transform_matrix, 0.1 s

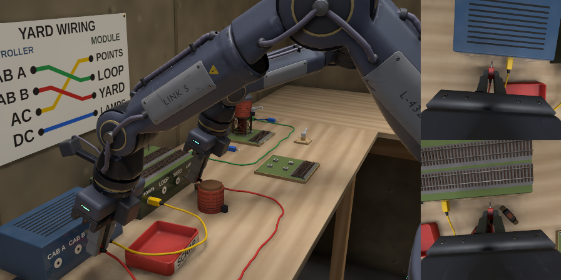R 631 -40 55, 34 0 -94, 0 -100 0, 12. L 632 276 55, 34 0 -94, 0 -100 0, 12. Base. Camera 178 754 454, 44 -84 -33, -89 -46 0
right matrix: 0.942 -0.002 0.337 0.631 -0.002 -1.000 -0.002 -0.040 0.337 0.001 -0.942 0.055; gripper: 0.012
left matrix: 0.940 -0.002 0.340 0.632 -0.002 -1.000 0.001 0.276 0.340 -0.002 -0.940 0.055; gripper: 0.012
base: 0.000 0.000 0.000

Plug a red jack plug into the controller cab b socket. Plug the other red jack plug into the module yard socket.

right matrix: 0.941 -0.003 0.339 0.632 -0.003 -1.000 -0.001 -0.039 0.339 0.000 -0.941 0.043; gripper: 0.000
left matrix: 0.940 -0.003 0.341 0.632 -0.003 -1.000 0.001 0.275 0.341 -0.002 -0.940 0.042; gripper: 0.000
